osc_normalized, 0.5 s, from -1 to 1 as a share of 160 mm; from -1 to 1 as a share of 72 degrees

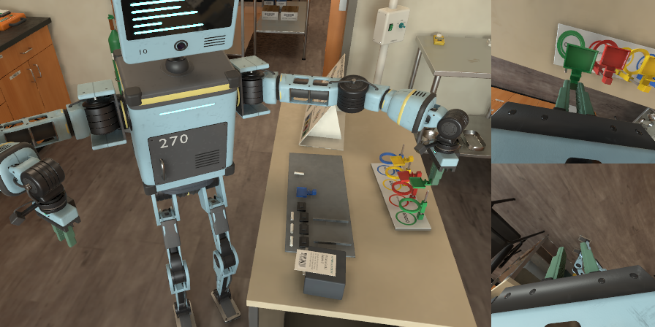R 334 -403 205, 0 -2 -100, -80 -59 1, 29. L 471 699 171, 0 1 -100, -92 39 0, 13. Base. Camera 1176 -218 992, -74 28 -60, 36 93 -1

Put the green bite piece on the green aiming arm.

[0.000, 0.000, 0.000, 0.000, 0.000, 0.000, 0.48, 0.068, -0.109, -0.055, -0.003, -0.009, 0.006, 1.00, 0.000, 0.000, 0.000]
